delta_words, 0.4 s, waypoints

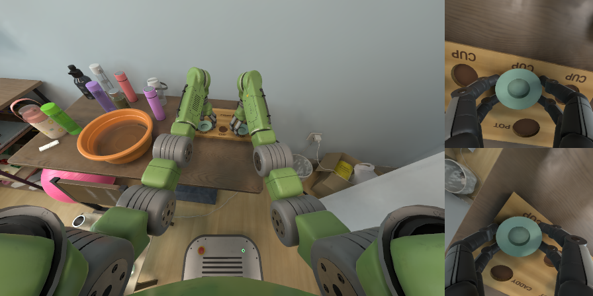R 102 557 537, 0 100 0, -84 0 -54, 65, tips 18 -41 147, 18 40 147, -18 40 147, -18 -39 147. L -94 557 560, 0 100 0, -100 0 -6, 63, tips 18 40 147, 18 -38 146, -18 -38 146, -18 38 146. Base. Head 0 53. Camera 1344, 0 80 60, 100 0 0

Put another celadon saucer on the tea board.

R down 1 open 15t500494500i500510500m500506500r500491500 L down 2 tipaway 0 open 17t500506500i500489500m500489500r500511500 B500500500
